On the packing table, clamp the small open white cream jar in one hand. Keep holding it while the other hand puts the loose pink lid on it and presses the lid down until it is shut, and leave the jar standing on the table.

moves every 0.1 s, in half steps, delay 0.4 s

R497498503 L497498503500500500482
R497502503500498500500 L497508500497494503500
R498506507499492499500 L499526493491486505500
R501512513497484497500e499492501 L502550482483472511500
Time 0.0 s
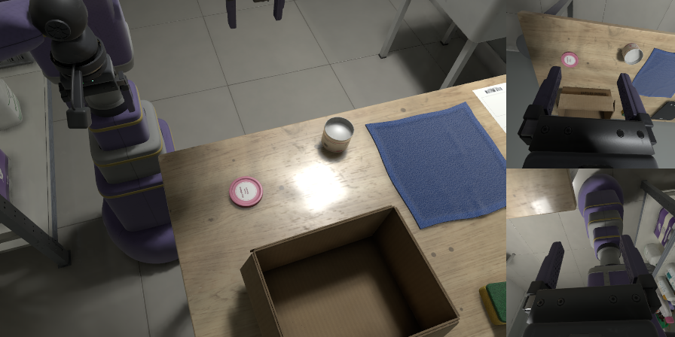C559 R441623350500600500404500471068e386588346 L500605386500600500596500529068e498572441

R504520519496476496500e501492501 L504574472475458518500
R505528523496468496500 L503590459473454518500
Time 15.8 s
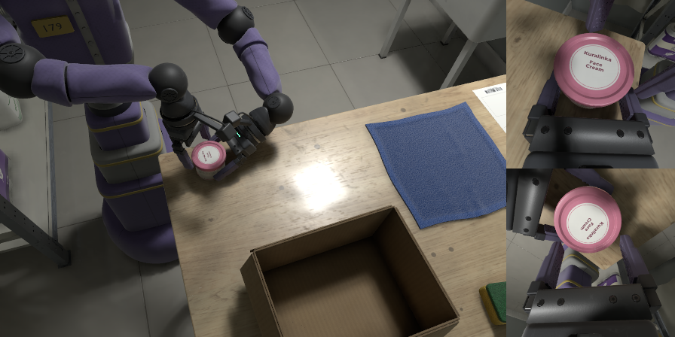C559 R473663359516598493462500407068e409608359 L477672355423542452447500585062e490640428

hold
hold
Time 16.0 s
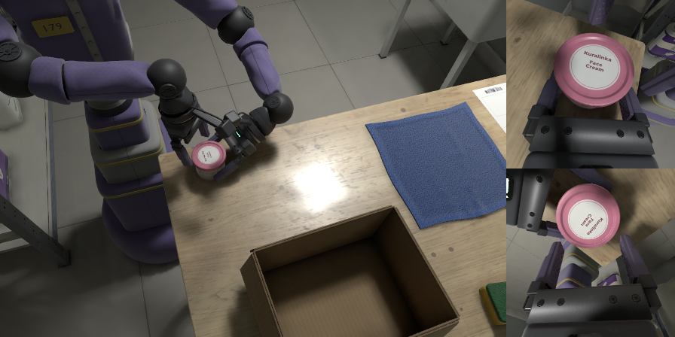C559 R472661359516598493462500407068e409607359 L477672355423542452447500585062e490640428

R506500497497500494460
R514500492495500489460
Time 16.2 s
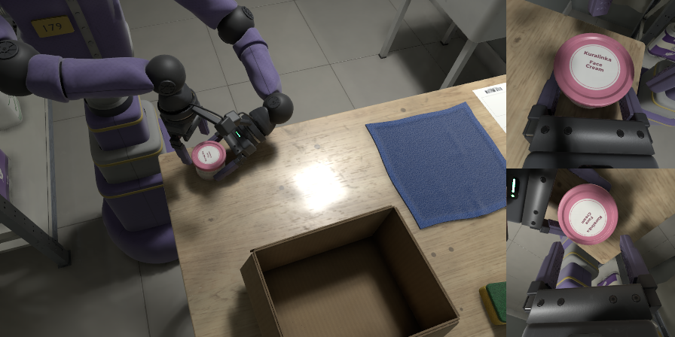C559 R472659359516598493462500407068e409606359 L477672355423542452447500585062e490640428

R519500491495500486460
R522500491493500484471
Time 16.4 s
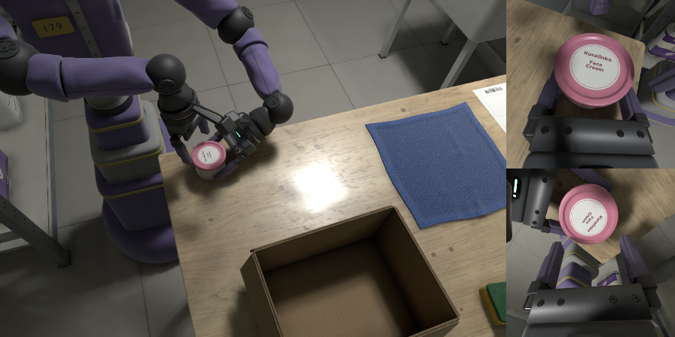C559 R473659359516598493462500407068e409606359 L477672355423542452447500585062e490640428

R520504492493500484500
R516506493495500486500
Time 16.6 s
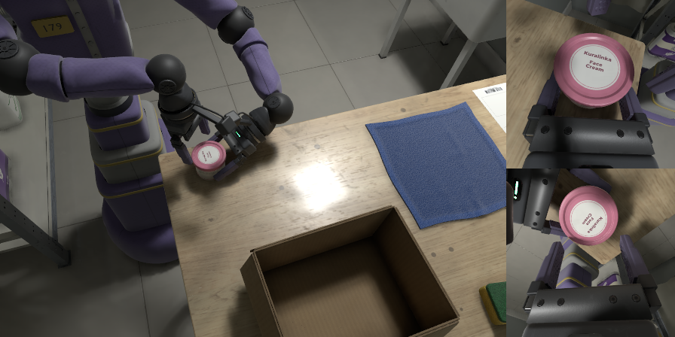C559 R473659359518598493462500407068e409606359 L477672355423542452447500585062e490640429

R507512496
R499516499
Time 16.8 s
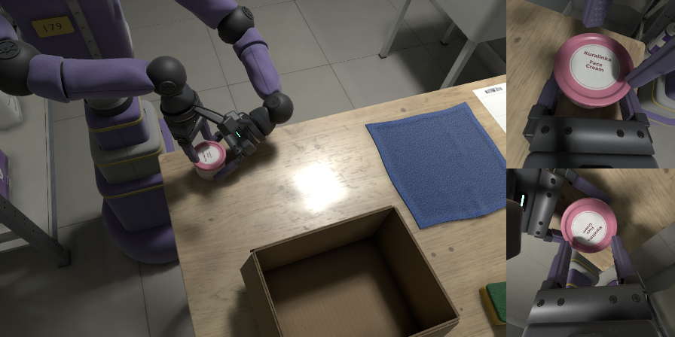C559 R476660357523597491462500407041e409606359 L477672355423542452447500585062e490640429

R496516501
R496520501
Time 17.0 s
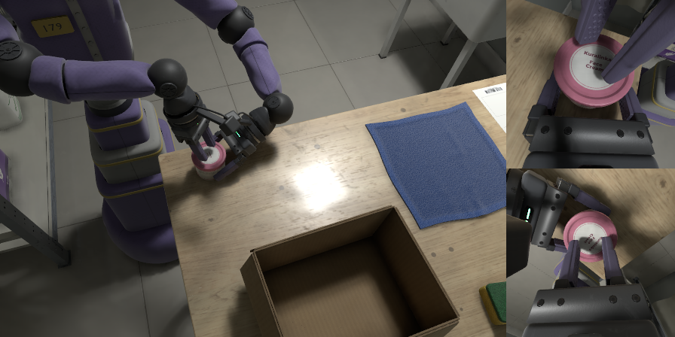C559 R479660356530595488462500407026e409607359 L477672355423542452447500585062e490640429

R496520501
R496516501
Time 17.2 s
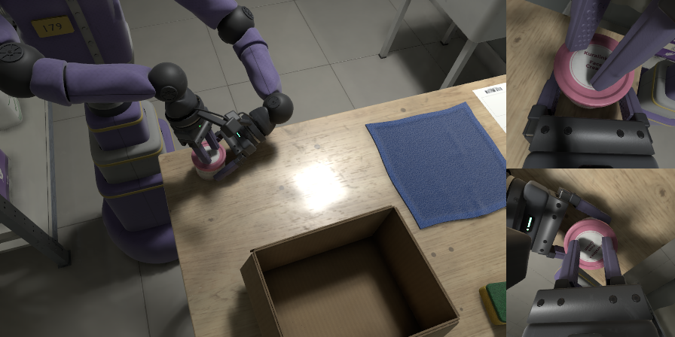C559 R480662356532594487462500407026e409608360 L477672355423542452447500585062e490640429

R496504501
R499500501500500500500 L499498501
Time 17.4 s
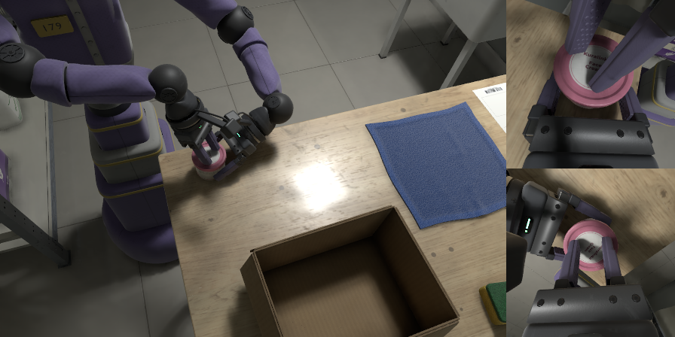C559 R480662356532594487462500407026e409608360 L477672355423542452447500585062e490640428

hold
hold
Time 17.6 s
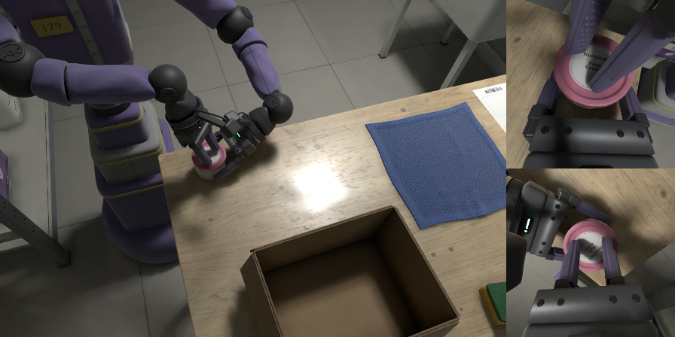C559 R480662356532594487462500407026e409608360 L477672355423542452447500585062e490640428

R496500501
hold
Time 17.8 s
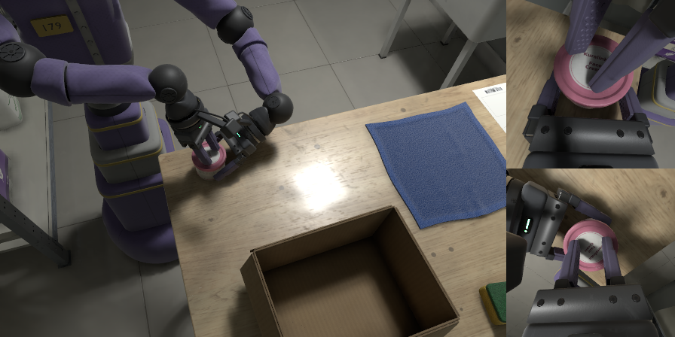C559 R480662356532594487462500407026e409608360 L477672355423542452447500585062e490640428

R494492503
R493480504
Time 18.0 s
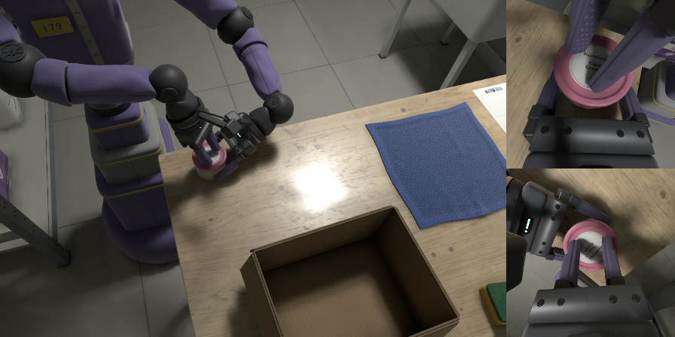C559 R480662355532594487462500407026e409608360 L477672355423542452447500585062e490640428

R477472511
R453468520
R444472522
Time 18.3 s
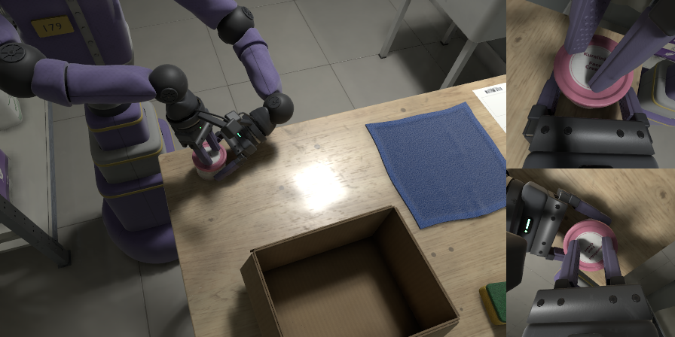C559 R480661355532594487462500407026e409608360 L477672355423542452447500585062e490640428

R456480520
R471490513
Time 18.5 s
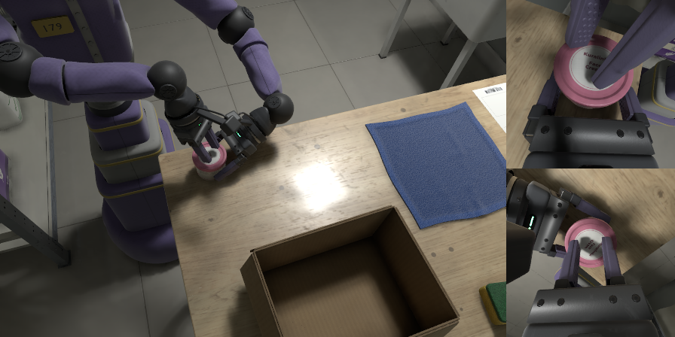C559 R479658356532594487462500407026e407606358 L477672355423542452447500585062e490640428

R487496507
hold
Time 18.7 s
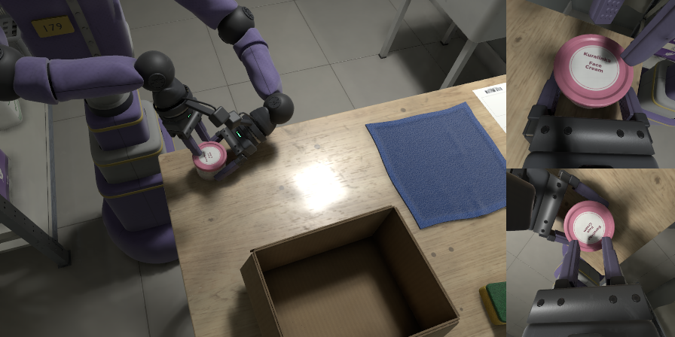C559 R474656358533594487462500407026e405605355 L477672355423542452447500585062e490640428

hold
R486490505500500500540 L510488505500494500500
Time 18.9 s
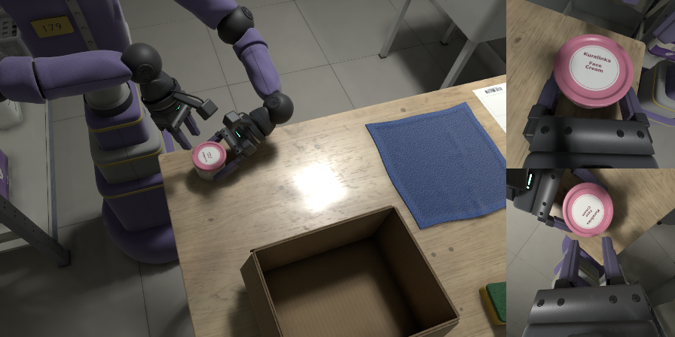C559 R470654360533594487462500407026e401603353 L477672355423542452447500585062e490640428

R474480511500500500540 L527480508500484500500
R463470516500500500540 L555482514500470500500
R457464519500500500528 L580490521500458500500
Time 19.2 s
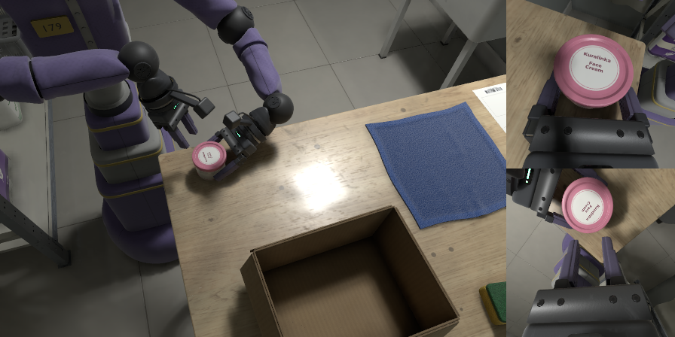C559 R470654360532594487462500407026e400603352 L477672355423542452447500585062e490640428

R461470517 L594494524499452499500
R471478513 L598496523499448499500
